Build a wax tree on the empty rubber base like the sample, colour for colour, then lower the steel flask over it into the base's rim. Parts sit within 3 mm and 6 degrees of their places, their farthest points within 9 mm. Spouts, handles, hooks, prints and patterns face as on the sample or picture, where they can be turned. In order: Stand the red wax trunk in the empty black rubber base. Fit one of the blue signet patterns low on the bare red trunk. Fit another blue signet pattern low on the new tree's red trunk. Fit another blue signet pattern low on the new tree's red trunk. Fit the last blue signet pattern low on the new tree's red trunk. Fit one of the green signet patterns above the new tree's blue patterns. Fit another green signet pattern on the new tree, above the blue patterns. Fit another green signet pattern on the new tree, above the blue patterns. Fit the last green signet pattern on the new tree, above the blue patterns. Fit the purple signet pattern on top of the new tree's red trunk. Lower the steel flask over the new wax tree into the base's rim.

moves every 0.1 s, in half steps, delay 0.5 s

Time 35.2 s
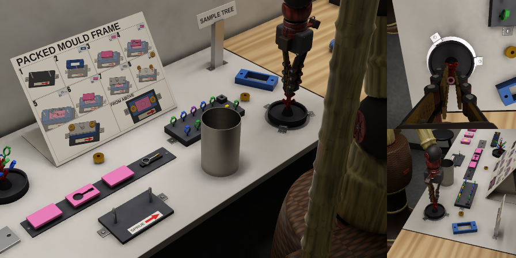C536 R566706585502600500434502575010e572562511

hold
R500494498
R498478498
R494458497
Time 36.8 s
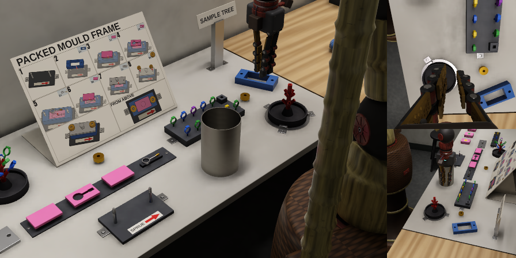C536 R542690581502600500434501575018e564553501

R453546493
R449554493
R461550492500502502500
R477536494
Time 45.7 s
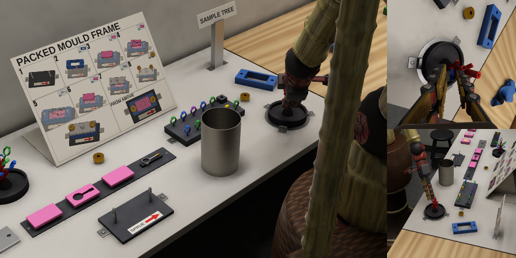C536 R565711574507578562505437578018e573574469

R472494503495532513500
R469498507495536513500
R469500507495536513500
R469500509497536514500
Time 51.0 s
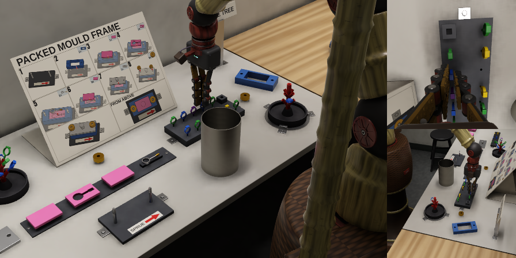C536 R504719588500600500565500424008e541582515

hold
hold
R504480500
R504462500
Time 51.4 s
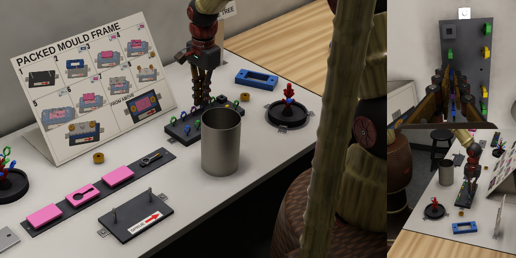C536 R504719588500600500565500424007e541582515

R504444500500498502500
R506432497500496504500
R512416499503492508500
R520408496505486512500
R536410496508482515500
R556422496508478517500
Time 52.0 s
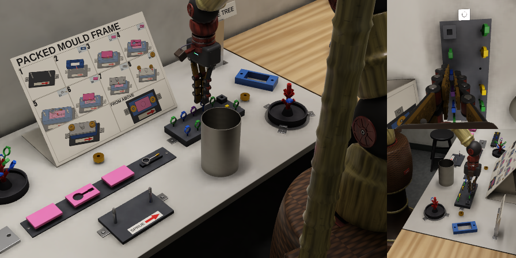C536 R504716588500600500565500424007e542579514

R580446496508476519500
R594470494508478519500
R586488493506482516500
R570494495505484512500
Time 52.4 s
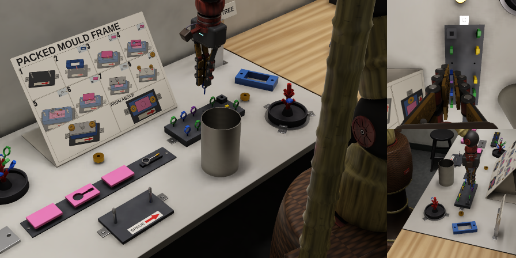C536 R506699588494600503569506428007e547568507

R558498496505486510500
R558498494505488510500
R560496494505488508500
R562494494505488510500
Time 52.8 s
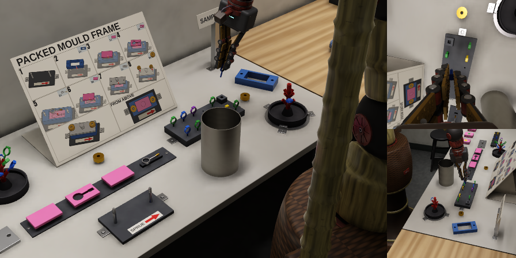C536 R522687587479598507578521441007e561558500

R560496494505488510500
R560498494505488510500
R560498496505488508500
R560498494503488510500
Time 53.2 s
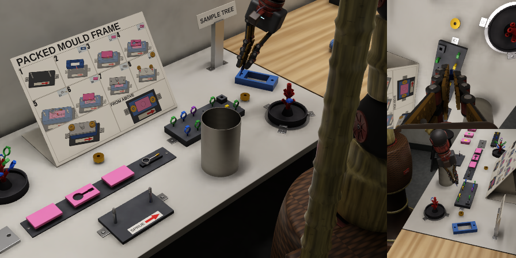C536 R535687587470595508581530450007e570557498

R558496494505488510500
R562496494505488510500
R577504490507484513500
R592516491508480517500
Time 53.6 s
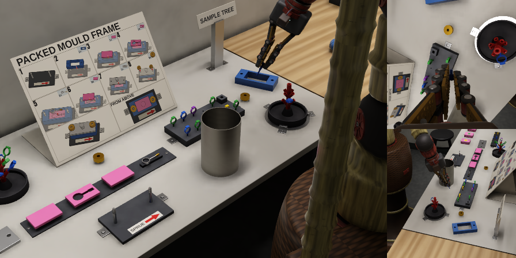C536 R548687586462592508583538459007e578557497

R584538491508478519500
R566554495510478519500
R538568496510480515500
R514568497507486511500
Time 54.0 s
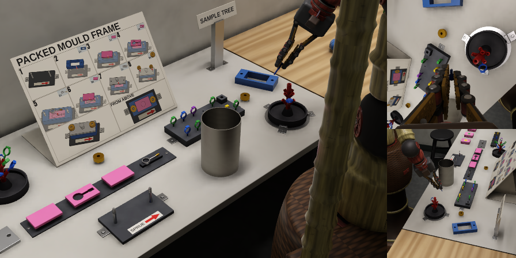C536 R562687586455589508583545468007e585559498

R495554494505492506500
R491534495502496504500
R494514497502498502500
hold
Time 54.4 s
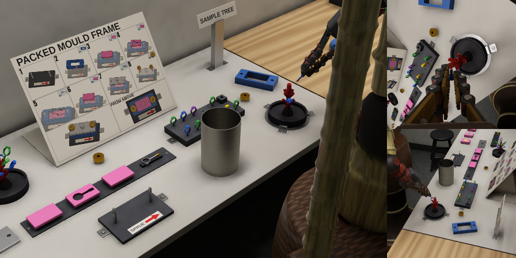C536 R579695585441581504579558484007e598569505

hold
hold
hold
hold
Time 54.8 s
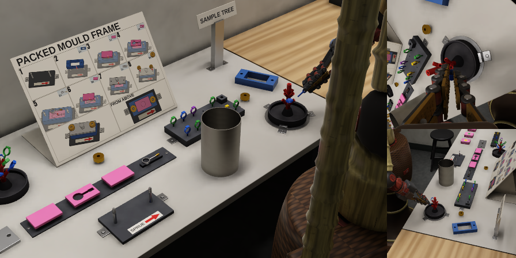C536 R580707585436577502576564492007e602579511

R496496496
hold
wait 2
R496496496502500498500
R492496499
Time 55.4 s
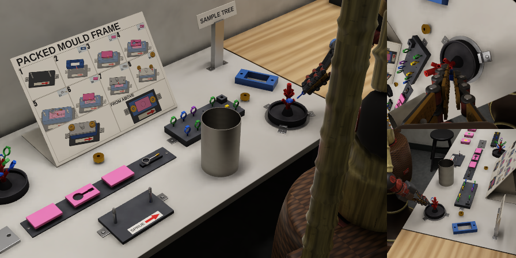C536 R580708585436577502576564492007e603580512

R490500499
R492506497
R492510497
R490510499
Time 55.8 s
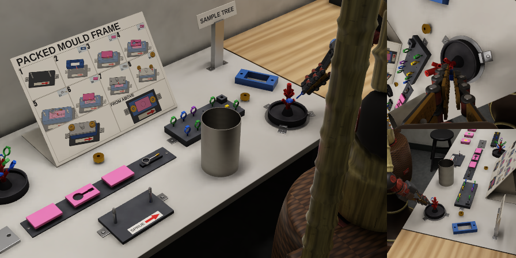C536 R580708585436577502576564492007e602579512

R490510497
R490512497
hold
hold
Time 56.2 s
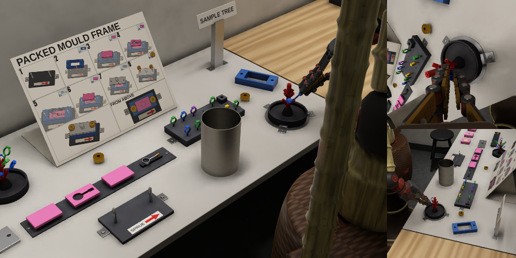C536 R578709585436577503577564492007e601579512

hold
R498500496
R500498496500500500511
R502496496
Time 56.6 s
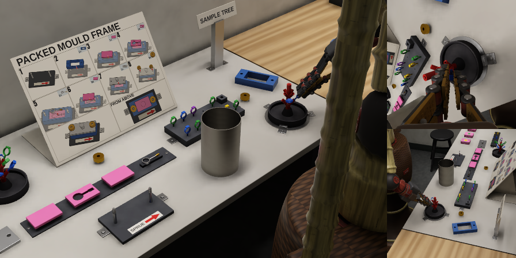C536 R576711585436577503577564493007e601581513

hold
R500496496
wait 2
R500494498
R506484497
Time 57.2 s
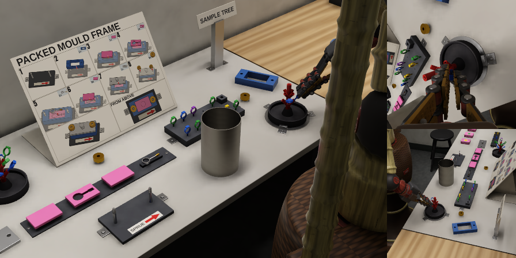C536 R576711585436577503577564493007e601581513

R510468495500502498500
R503450494497506494500
R487438493497510490500
R461436494495514486500e456450464
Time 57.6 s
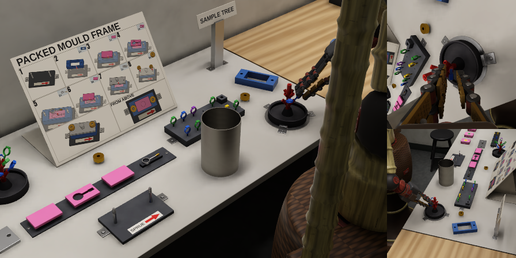C536 R577711585436577503577564493018e601581513

R437444492492520483500e444450460
R415460491490522481500
R402474490490522481500
R415488491490518483500
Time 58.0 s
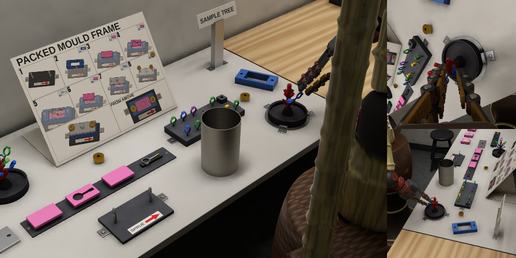C536 R578705584438578504578562490018e600576510

R433494493493516487500
R443496494495514490500
R441498492495512490500
R421502490493516487500
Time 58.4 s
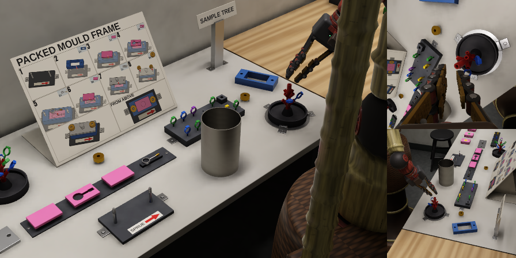C536 R566694583448585507582552477018e589565500

R398510490492522483500
R386518490492524481500
R392524487490524481500
R415522491492520485500
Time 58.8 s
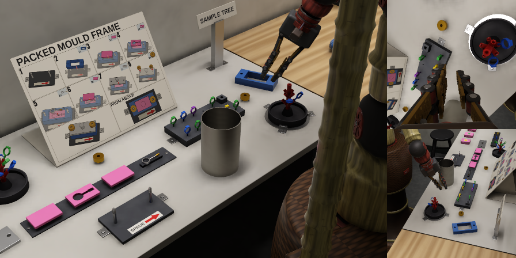C536 R550693582459591508584541463018e579560497

R437518492495516488500
R449516493495514490500
R447518491495512490500
R427524493493516489500
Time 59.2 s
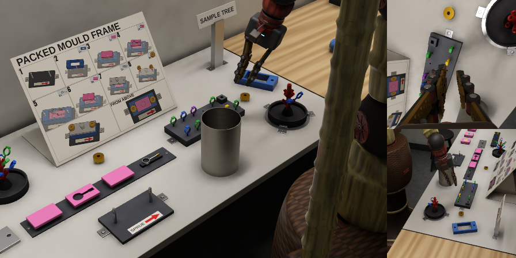C536 R530696580473596508582528450018e566558498

R411534491492520485500
R413536493492520485500
R429534491495518486500
R457526492495512492500
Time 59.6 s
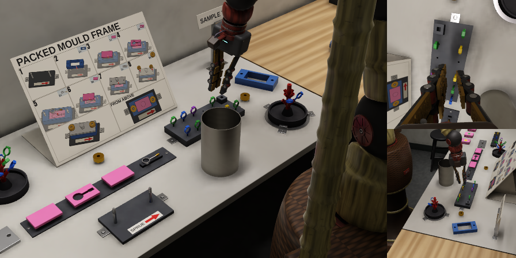C536 R514701578484599506577516438018e554561501

R477520494498506496500
R494510499
hold
hold
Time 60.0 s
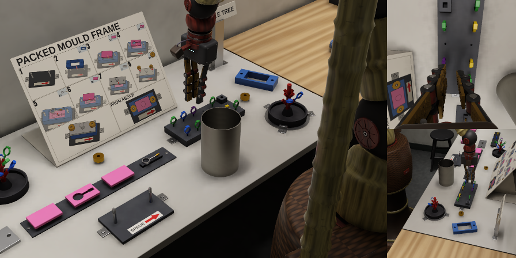C536 R497709576496600501570504428018e540570506

hold
hold
hold
R504498500
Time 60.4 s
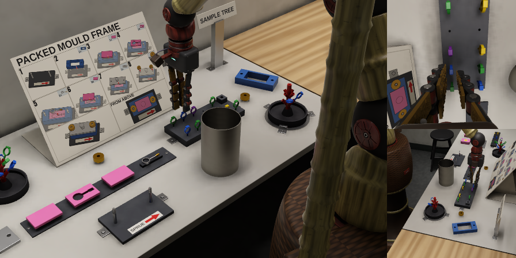C536 R490714575501600499565499424018e533575508

R506498499
R506496499
hold
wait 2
R502504500
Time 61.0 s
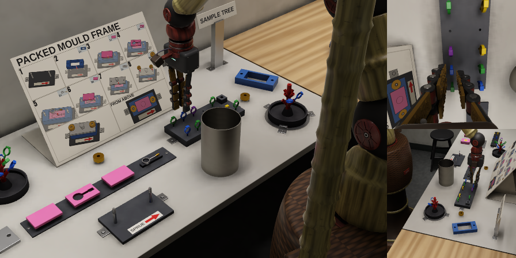C536 R490714575501600500566499424018e534575508

R502512500500502502500
R504518498
R504516498502500500492
R502512498502500500500
R502506498
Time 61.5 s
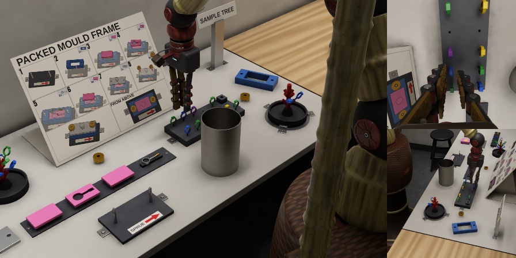C536 R490714575501600500565499424018e534575508

R502502500
hold
hold
R502496500500500500491
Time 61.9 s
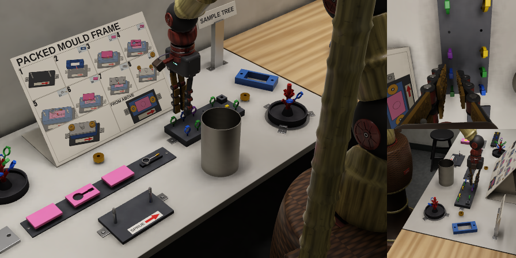C536 R490718575500600500565500424018e533577509

hold
R504496498
R504496498
hold
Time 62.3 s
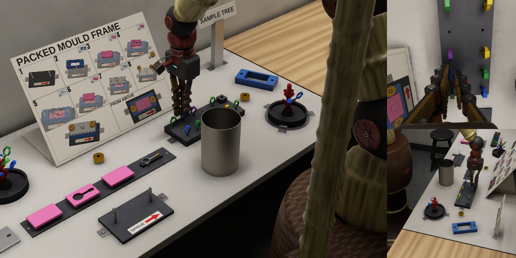C536 R490719575500600500565500424010e533578509

hold
hold
hold
R502482498
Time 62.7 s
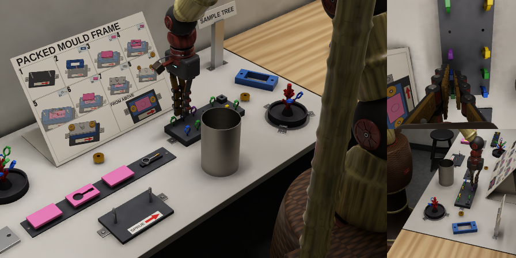C536 R490719575500600500565500424007e533578509

R504466500
R508452499498498500500
R514450501498496496500
R528458503495490492500
R543468506493484489500
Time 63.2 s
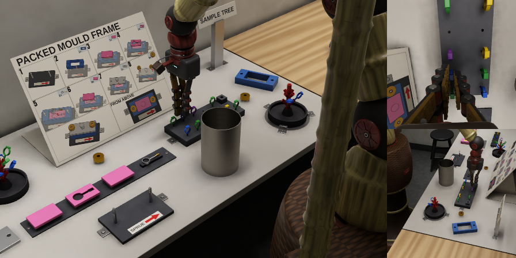C536 R490719575500600500565500424007e533578509

R557480510490480483500
R569488511488476479500
R576492512488474477500
R578494514488472477500
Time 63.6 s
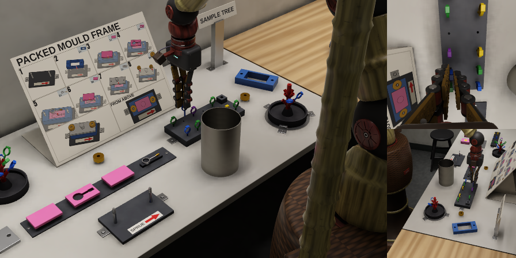C536 R491711575501600500566499425007e535573507

R580494512487472475500
R578494512487472475500
R576494512488472477500
R578496512488472477500
